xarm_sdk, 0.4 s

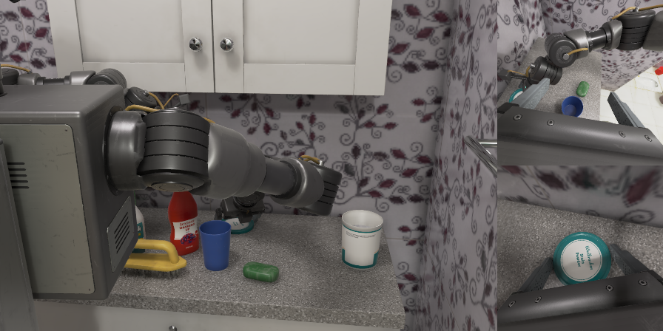R 691 -299 16, 57 23 -79, 38 -93 0, 107. L 480 -253 276, -7 -78 -62, -100 9 0, 110. Camera -600 -401 669, 94 5 -35, 4 -100 -1
right.set_servo_cartesian([690.6, -298.9, 15.7, 179.9, -38.0, 22.2])
right.set_gripper_position(825)
left.set_servo_cartesian([479.7, -252.8, 275.8, 179.8, -52.0, -94.8])
left.set_gripper_position(850)

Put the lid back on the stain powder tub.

right.set_servo_cartesian([675.7, -324.4, 49.9, 179.7, -37.2, 22.3])
right.set_gripper_position(787)
left.set_servo_cartesian([479.8, -252.7, 275.8, 179.8, -52.0, -94.8])
